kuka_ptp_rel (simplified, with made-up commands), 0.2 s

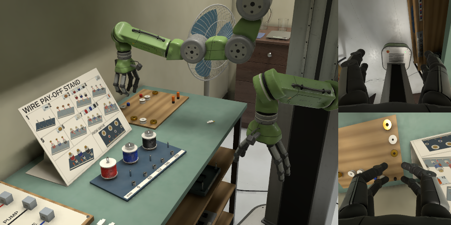R joints 67 13 59 33 49 -133 -24, 283 -670 146, 0 1 -100, 99 11 0, 29, tips 18 -22 147, 18 22 147, -18 22 147, -18 -22 147. L joints -28 -39 87 59 128 138 -115, 387 34 131, 0 0 -100, 0 -100 0, 126, tips 18 74 147, 18 -74 147, -18 -74 147, -18 74 147. Torso joints 732. Base. Camera 1205 430 748, -65 -61 -45, -67 74 -3

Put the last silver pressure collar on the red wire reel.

R: PTP_REL {A1 1.20, A2 3.40, A3 -2.77, A4 -1.34, A5 -0.86, A6 1.27, A7 -2.05}
R: GRIP(28.6)
L: PTP_REL {A1 0.09, A2 -0.02, A3 0.00, A4 0.02, A5 0.05, A6 -0.03, A7 -0.06}
